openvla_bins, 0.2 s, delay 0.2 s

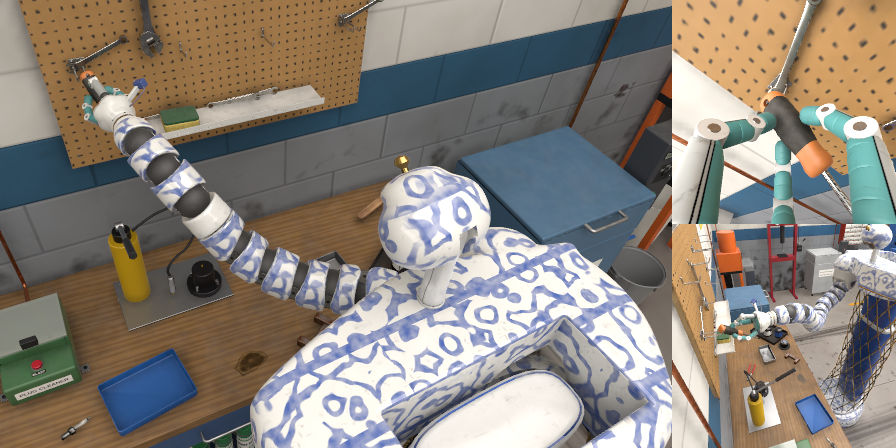R -558 -309 1337, -62 -59 52, 9 60 80, 31, tips 0 -17 144, 24 13 146, -22 12 146. Camera 1487, 8 -70 -71

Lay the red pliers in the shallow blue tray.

128 128 128 128 128 128 112 128 127 129 125 127 128 130 127 128
